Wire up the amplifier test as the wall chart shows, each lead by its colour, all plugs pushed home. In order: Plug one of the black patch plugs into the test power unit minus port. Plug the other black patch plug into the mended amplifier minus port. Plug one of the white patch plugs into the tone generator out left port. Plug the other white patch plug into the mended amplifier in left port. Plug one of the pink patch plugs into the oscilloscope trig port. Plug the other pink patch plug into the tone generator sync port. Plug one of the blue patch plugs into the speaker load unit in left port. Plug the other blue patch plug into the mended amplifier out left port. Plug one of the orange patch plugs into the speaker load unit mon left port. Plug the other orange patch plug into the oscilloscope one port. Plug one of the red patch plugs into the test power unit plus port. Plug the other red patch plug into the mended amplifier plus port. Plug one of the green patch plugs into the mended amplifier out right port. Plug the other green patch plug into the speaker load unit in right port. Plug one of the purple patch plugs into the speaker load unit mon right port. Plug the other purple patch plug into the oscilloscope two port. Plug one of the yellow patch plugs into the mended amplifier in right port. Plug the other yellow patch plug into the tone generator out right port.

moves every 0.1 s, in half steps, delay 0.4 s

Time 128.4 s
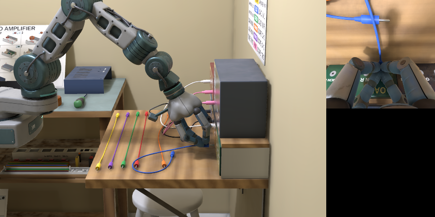C516 R529633633549587496566466566004t500487655i514500655m500510654r491500654e441533651

R507498501
R509498500
Rt500510495i484500491m500486492r514500492
Rt500513493i480500488m500482489r518500489
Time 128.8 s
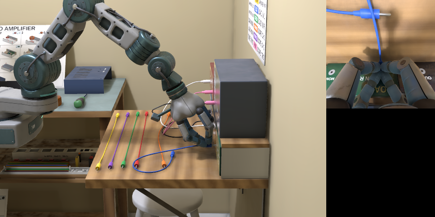C516 R531633633549587496566466566004t500487655i514500655m500510654r491500654e443534651

R504500500502500499500t500515491i476500485m500479486r521500486
Rt500518489i473500481m500476482r524500482
Rt500520487i470500478m500473479r527500479
Rt500523485i467500475m500470476r530500476
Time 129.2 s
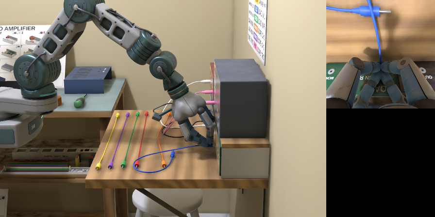C516 R531633633548587496567466566004t500487655i514500655m500510654r491500654e443535651

R507498501499500498500
R511496499500500496500
R513496500500500487500
R512496501498500474500
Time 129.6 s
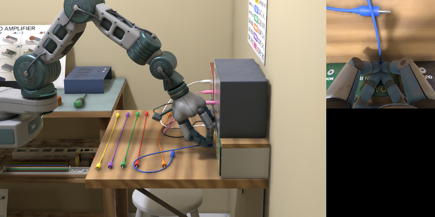C516 R531633633548588497567466566003t500487655i514500655m500509654r492500654e443535651

R514494502498500465500
R519496502500498460500
R522496500499498458500
R521496501499500458500
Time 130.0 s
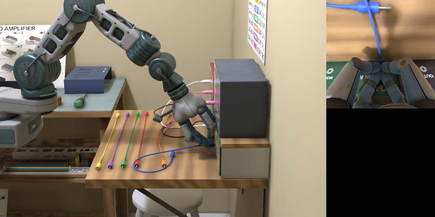C516 R532633633551586497566464566002t500487655i514500655m500509654r492500654e443535651

R525494501499500467500
R525496501499500480500
hold
hold
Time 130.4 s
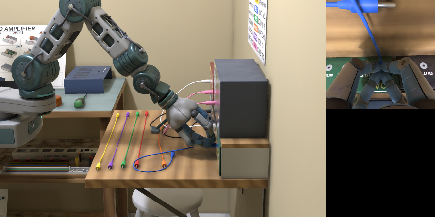C516 R533633633572569496553448567002t500487655i515500656m500509654r492500654e441534648

R513498500t500522485m500471477r529500477
R506500499t500515490i475500483m500480485r520500485
R504500498t500501498i493500496m500499498r501500498
R500500500t500491502i507500501m500513503r487500503
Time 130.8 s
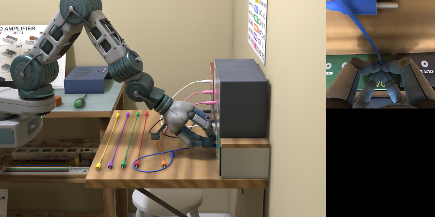C516 R534633633578562496549443567003t500487655i515500656m500509654r492500654e442535646

R498500501t500489503i510500502m500514504r485500504
R496500500t500488503i512500502
R491488500t500491502i510500503m500511504r489500504
R485476501t500498500i504500501m500510503r490500503
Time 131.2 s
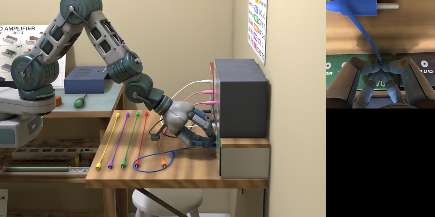C516 R534633633579561496547443567004t500487655i515500656m500509654r491500654e442535646

R470462502t500502499i499500500m500509502r492500502
R453456501501498502500t500503499m500503500r498500500
R440462496498488505500m500499500r502500500
R434474493496476509500m500497500r503500499
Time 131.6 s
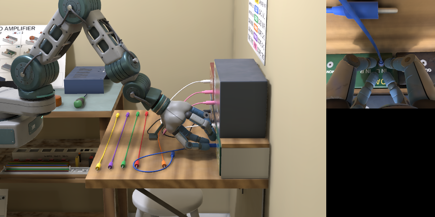C516 R532631632580560496547442567029t500473658i526500658m500521657r478500657e440534646

R430486490496468511500
R428490491497464513500
R427492492496464513500
R427490492496464513500
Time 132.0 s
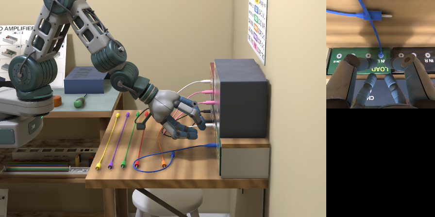C516 R521624633579562499545444570031t500476657i525500658m500526658r475500658e430527646

R428492491496466513500
R428492491497466513500
R428492491497464513500
R428492491496464513500
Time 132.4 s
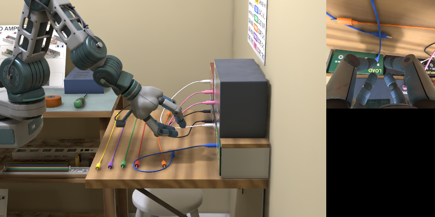C516 R506621631571569515531450581029t500476657i524500657m500524658r476500657e418524639

R429492493496466513500
R437492494497468513500
R457494495498478510500
R481500498500490504500
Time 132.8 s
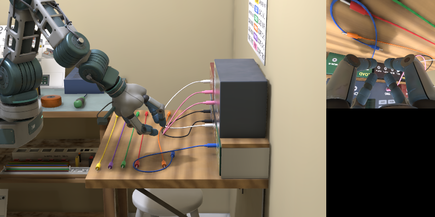C516 R491620630559575529514455588029t500476657i524500657m500524658r476500657e409523634

hold
hold
hold
hold
